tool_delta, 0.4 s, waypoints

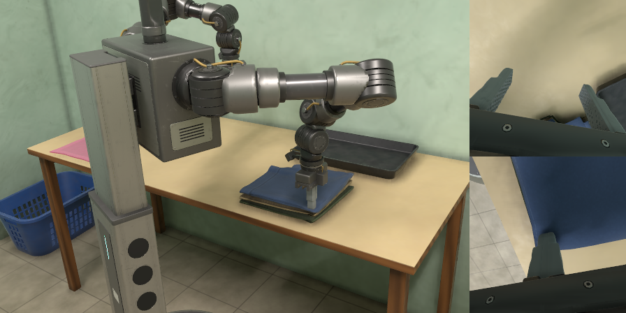R 184 740 1333, 0 100 0, 60 0 80, 0. L -41 545 1876, 0 100 0, 99 0 15, 90. Base. Camera 797, -2 39 92, 100 6 0

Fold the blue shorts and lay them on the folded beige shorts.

R500500504500500501500 L500500500500500501500 B500500500
